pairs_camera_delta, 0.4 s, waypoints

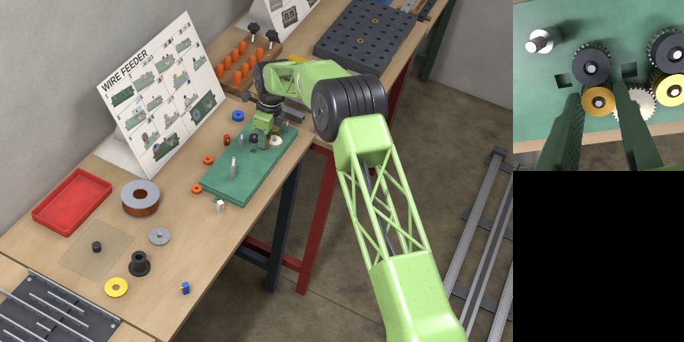R 21 -81 1897, -9 69 72, 39 -64 66, 29. Base. Camera 1352, 9 -69 -72

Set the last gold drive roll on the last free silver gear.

position x=+0 y=+1 z=+1 grip=+15 | base forward=+0 left=+0 turn_left=+0.0
